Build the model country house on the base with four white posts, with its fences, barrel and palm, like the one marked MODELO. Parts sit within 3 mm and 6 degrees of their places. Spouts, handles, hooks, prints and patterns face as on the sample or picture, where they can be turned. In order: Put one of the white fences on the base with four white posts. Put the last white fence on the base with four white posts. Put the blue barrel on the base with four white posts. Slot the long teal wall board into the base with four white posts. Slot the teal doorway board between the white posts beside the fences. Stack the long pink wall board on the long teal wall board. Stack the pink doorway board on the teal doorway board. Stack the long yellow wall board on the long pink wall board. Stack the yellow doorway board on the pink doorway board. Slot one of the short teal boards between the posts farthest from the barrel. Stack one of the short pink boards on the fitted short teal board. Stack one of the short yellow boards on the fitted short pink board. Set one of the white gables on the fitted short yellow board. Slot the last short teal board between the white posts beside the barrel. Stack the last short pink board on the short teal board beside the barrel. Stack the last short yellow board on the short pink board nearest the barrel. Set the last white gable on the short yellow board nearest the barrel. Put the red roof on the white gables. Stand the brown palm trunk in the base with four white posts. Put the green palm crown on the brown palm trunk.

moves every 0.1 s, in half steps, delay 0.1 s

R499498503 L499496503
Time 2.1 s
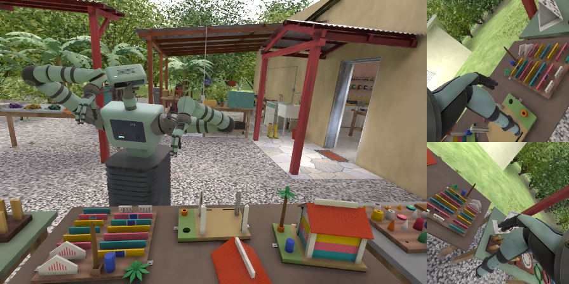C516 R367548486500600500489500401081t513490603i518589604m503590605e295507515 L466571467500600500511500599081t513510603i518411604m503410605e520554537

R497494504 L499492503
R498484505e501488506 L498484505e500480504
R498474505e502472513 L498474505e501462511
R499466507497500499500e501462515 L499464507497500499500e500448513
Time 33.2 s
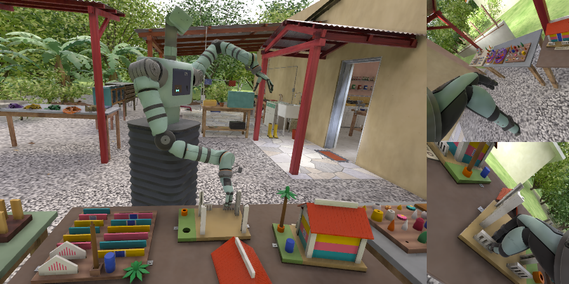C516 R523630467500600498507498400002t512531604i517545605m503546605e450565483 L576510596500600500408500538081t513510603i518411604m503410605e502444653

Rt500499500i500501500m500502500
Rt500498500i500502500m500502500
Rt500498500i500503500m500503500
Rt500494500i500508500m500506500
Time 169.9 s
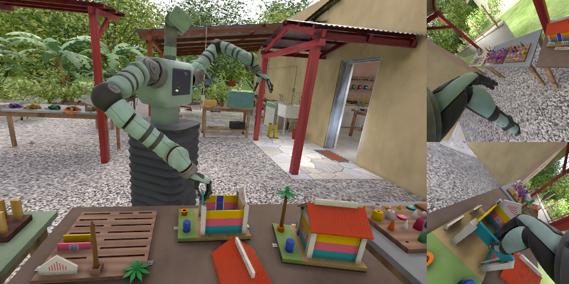C516 R495609441504600501598496517002t512533605i517547605m504547606e417517426 L576510596500600500408500538081t513510603i518411604m503410605e503444653

R496574502
R496578502
R498564501
R498544501t500508497i500495498m500496498
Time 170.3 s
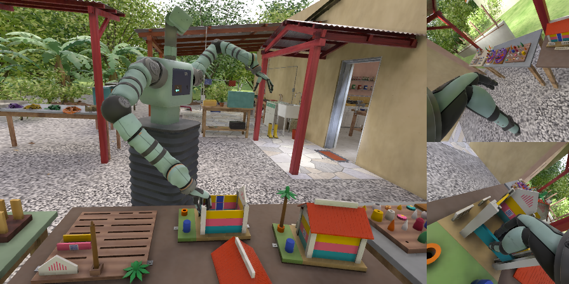C516 R495627441504600501598496517002t512533605i517548605m504547606e424529431 L576510596500600500408500538081t513510603i518411604m503410605e502444653

R498520501t500503499i500498499m500499499
Rt500499500i500501500m500501500
Rt500499500i500501500m500501500
Rt500498500i500502500m500502500
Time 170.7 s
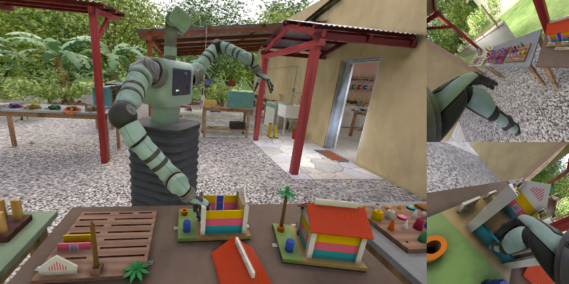C516 R495632441504600501598496517004t512532605i518549606m503548606e426531432 L576510596500600500408500538081t513510603i518411604m503410605e502444653

R498496501t500497500i500502500m500502500
Rt500494500i500506500m500505500
Rt500493500m500505500
Rt501495500i500503500
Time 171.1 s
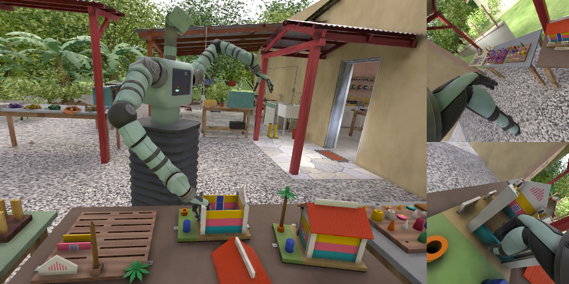C516 R495631441504600501598496517012t512528605i518553605m503552606e425531432 L576510596500600500408500538081t513510603i518411604m503410605e502444653

hold
R498484501
R498462501500502500500
R496444502500510500500
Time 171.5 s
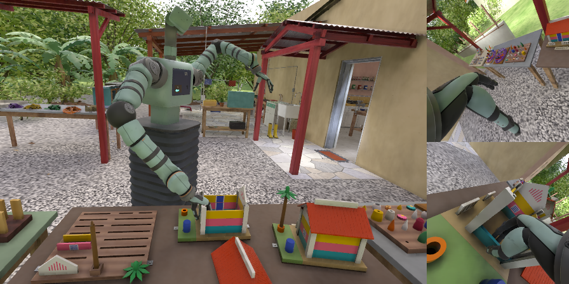C516 R495628441504600501599496516018t513524605i518555605m503555606e423530431 L576510596500600500408500538081t513510603i518411604m503410605e502444653

R489434501500522500500m500500499
R478434495500532500500
R465442488500536500500
R454454482500536500500
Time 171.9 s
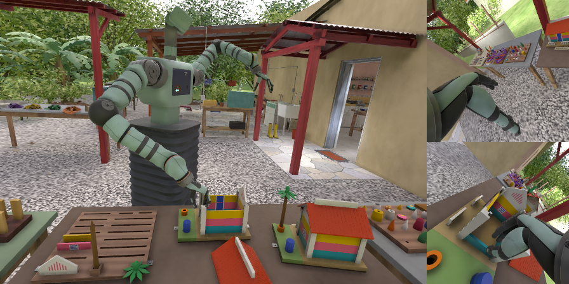C516 R491614439503600500600497495018t513524605i518555605m503555605e405530434 L576510596500600500408500538081t513510603i518411604m503410605e502444653

R443468478500536500500
R433482474500536500500
R422494471500534500500
R417502470500534500500
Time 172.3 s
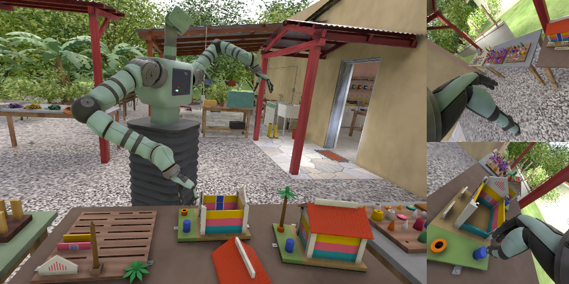C516 R479610434503600500596497472018t513524605i518555605m503555605e393530438 L576510596500600500408500538081t513510603i518411604m503410605e503444653

R416508471500536500500
R418510472500536500500
R417510470501536502500
R417510469501536502500
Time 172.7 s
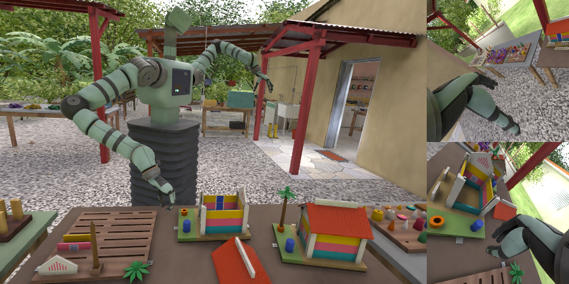C516 R458612427502600500583498444018t513524605i518555605m503555605e376529449 L575510596500600500408500538081t513510603i518411604m503410605e503444653

R414512468498536501500
R409512468498534501500
R407512467501534502500
R407512467501534502500e468492535
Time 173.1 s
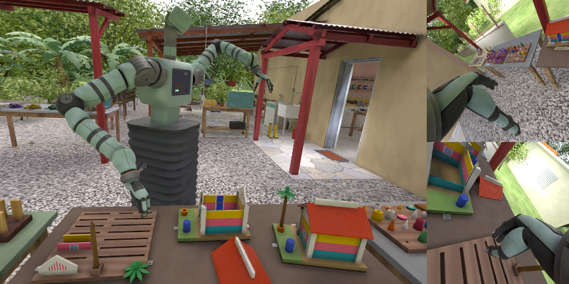C516 R441615420502600500568498427018t513524605i518555605m503555605e368529457 L576510596500600500408500538081t513510603i518411604m503410605e503444653

R406510465499534503500
R405510463498532501500
R406512465500530500500
R406514465501528502500
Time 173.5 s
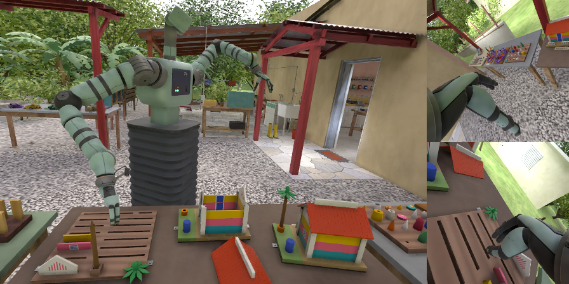C516 R420618412501600500547499412018t513524605i518555605m503555605e362528465 L575510596500600500408500538081t513510603i518411604m503410605e503444653

R408516464499528503500
R414518468499530503500
R425520473501534502500
R443524478500530500500
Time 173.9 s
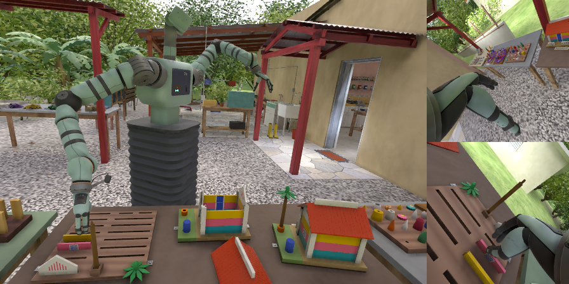C516 R398622404501600501523500403018t513524605i518555605m503555605e360529469 L575510596500600500408500538081t513510603i518411604m503410605e503444653

R467528487498522501500
R484522494499512503500
hold
R500500500
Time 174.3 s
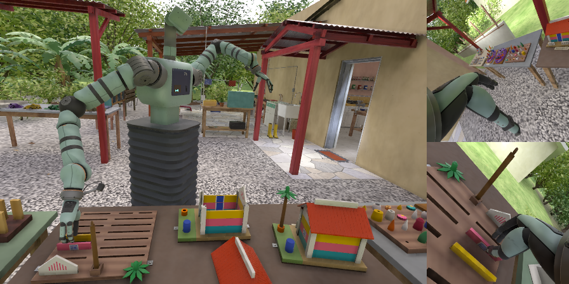C516 R393627402500600500512500401018t513524605i518555605m503555605e362533471 L575510596500600500408500538081t513510603i518411604m503410605e503444653

hold
R503498501
hold
hold
R504496498
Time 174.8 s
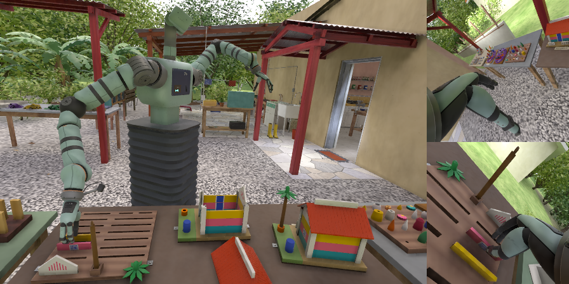C516 R393627402500600500513500401018t513524605i518555605m503555605e362534471 L575510596500600500408500538081t513510603i518411604m503410605e503444653

hold
hold
hold
R500514500
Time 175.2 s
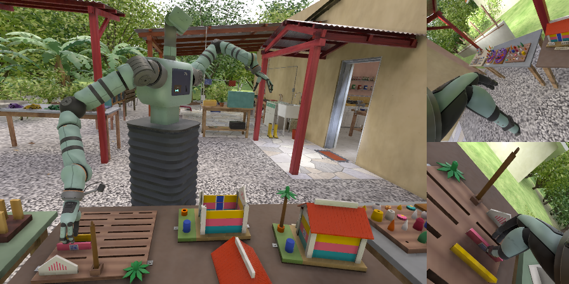C516 R393627401500600500513500401018t513524605i518555605m503555605e362534471 L575510596500600500408500538081t513510603i518411604m503410605e503444653

R500530500t500504500i500497500m500498500
R500532500t500506500i500494500m500496500
R501528502m500496500
R501516502t500506500i500494500m500495501
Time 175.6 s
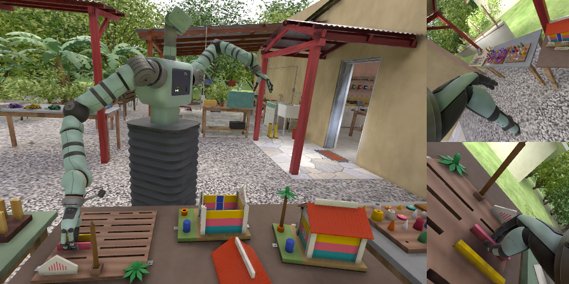C516 R393634402500600500513500401009t513529605i518550606m503552605e366539471 L575510596500600500408500538081t513510603i518411604m503410605e503444653

R500506500t500505500i500494500m500495501
Rt500505500i500494500m500495500
Rt500501499i500499499m500494499
Rt500505498i500496498m500498499
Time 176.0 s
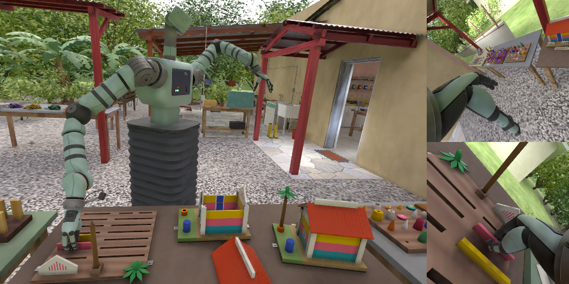C516 R393635401500600500513500401003t513531605i518547606m503547606e366540471 L575510596500600500408500538081t513510603i518411604m503410605e503444653

R500498500t501509496i499493497m500498498
R500494500t501514495i499491497m500497498
R500488500
R500474500
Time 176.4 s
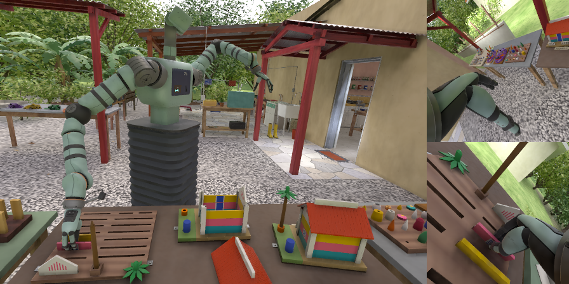C516 R393635401500600500513500401002t513532604i517546606m503547605e366540471 L575510596500600500408500538081t513510603i518411604m503410605e503444653

R503460501500498500500
R509464505500486500500m501496498
R519472508500474500500
R541470516500468500500
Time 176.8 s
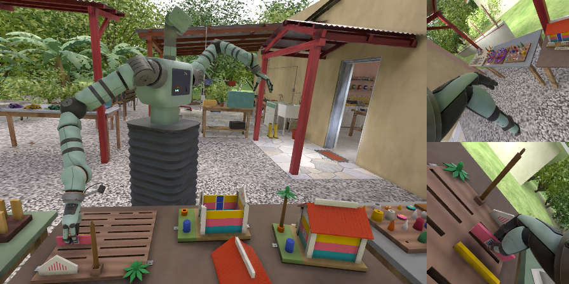C516 R395628402500600500520500402002t513532604i517546606m504547605e363534470 L575510596500600500408500538081t513510603i518411604m503410605e503444653

R562466524500466500500e492466477
R580464529502468499500e497468475
R589462533502470499500e501476475
R592464536500470500500e507482472
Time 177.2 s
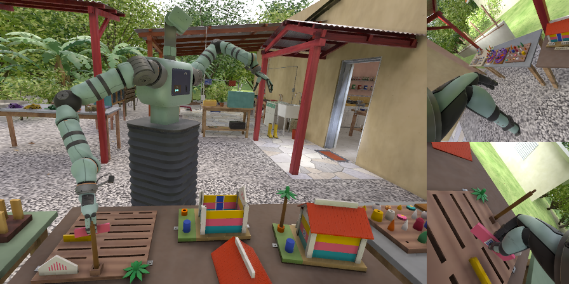C516 R412620408499600500546500411002t513532604i517546606m504547605e361526465 L575510596500600500408500538081t513510603i518411604m503410605e503444653

R594464535500470500500
R593464533502468499500
R591466534501466497500
R591468534502464499500
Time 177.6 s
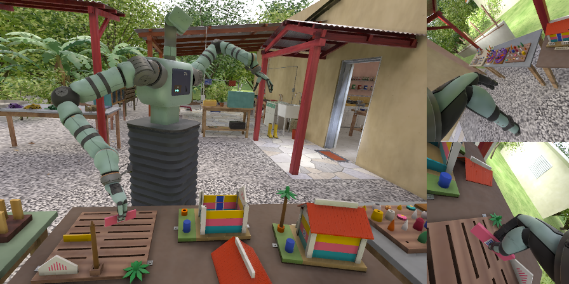C516 R432613416499600499566500425002t513532604i517546606m504547605e364523457 L575510596500600500408500538081t513510603i518411604m503410605e503444653

R589466533502464499500
R585466530502464499500
R585468530502464499500
R581468530500464500500
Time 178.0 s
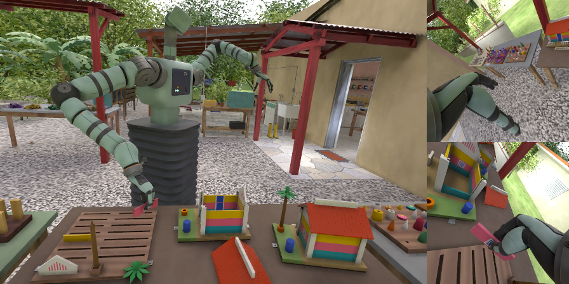C516 R452606423499600500584501446002t513532604i517546606m504547605e374519445 L575510596500600500408500538081t513510603i518411604m503410605e503444653

R578470529500464500500
R575470528502464499500
R575470527502464499500
R575470528502466499500
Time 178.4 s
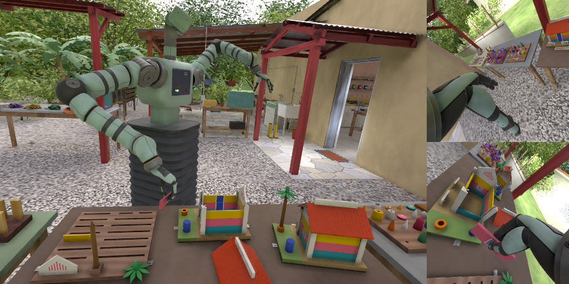C516 R469601430499600500596501471002t513532604i517546606m504547605e386514435 L576510596500600500408500538081t513510603i518411604m503410605e503444653

R578470529502468499500
R581474530500468500500
R582480532500466500500
R571490528502464499500
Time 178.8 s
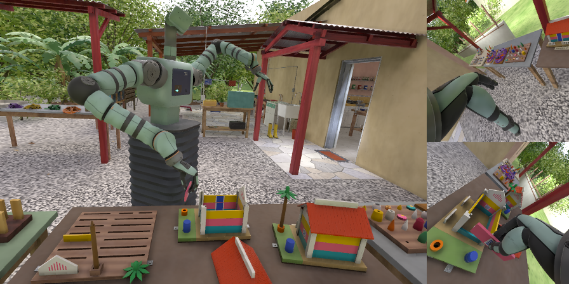C516 R484596436499600499600501492002t513532604i517546606m504547605e398513430 L576510596500600500408500538081t513510603i518411604m503410605e503444653

R556500520502468499500
R535516514502480499500
R518526509500492500500t502512496i500491496
R507518506
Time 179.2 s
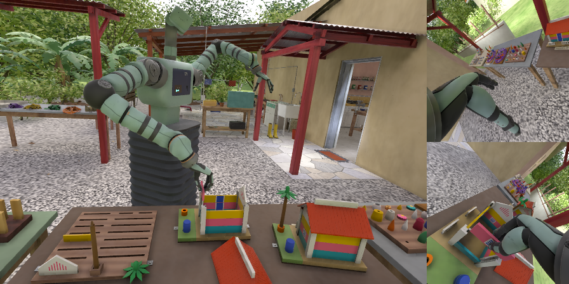C516 R495599440499600500599501512002t513532604i517546606m504547605e411515426 L576510596500600500408500538081t513510603i518411604m503410605e503444653

hold
hold
hold
hold
hold
